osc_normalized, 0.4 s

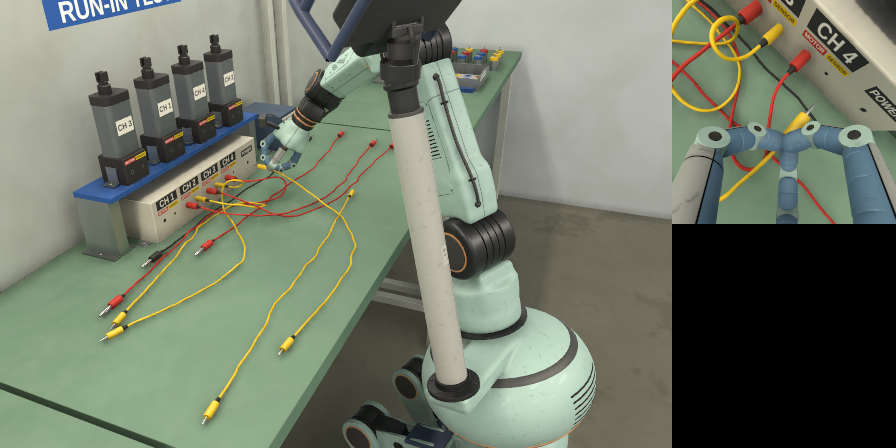R 564 -21 63, 47 36 -81, 54 -84 -6, 0, tips 0 -8 132, 7 2 128, -4 8 134. Base. Camera -434 888 631, 57 -67 -48, -77 -64 -3

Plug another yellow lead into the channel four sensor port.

[0.171, 0.086, -0.119, 0.011, -0.028, 0.052, 1.00, 0.000, -0.005, 0.011, 0.013, 0.006, 0.008, -0.011, 0.001, 0.012, 0.000, 0.000, 0.000]
